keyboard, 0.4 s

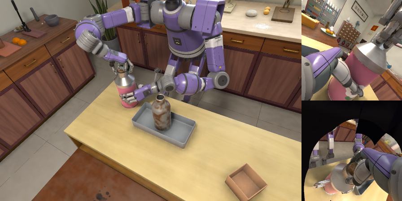R -197 563 726, 0 100 0, 99 0 15, 42, tips 13 18 124, 25 74 125, 7 75 125, -10 42 56. L -192 691 714, -81 34 48, 53 8 84, 94, tips 16 14 122, 22 -95 126, 5 -94 126, -12 -91 122. Base. Camera 786, -7 73 68, 100 10 0

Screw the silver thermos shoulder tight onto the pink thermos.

R> a1 e30 x14 L> x15
